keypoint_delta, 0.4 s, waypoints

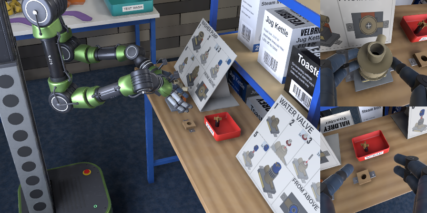R 96 892 1292, 77 64 3, 3 0 -100, 70, tips 0 -44 145, 12 43 146, -12 43 147. L 59 959 1503, 79 61 -1, -1 -1 -100, 48, tips 0 34 145, 12 -31 146, -12 -30 145. Base. Camera 1904, -1 58 82, 100 1 0

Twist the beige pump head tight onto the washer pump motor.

R500501500501499505501499496t500500500i500500500m500500500 L507501537466500448505501412t500467490i500525492m500524493 B500500500
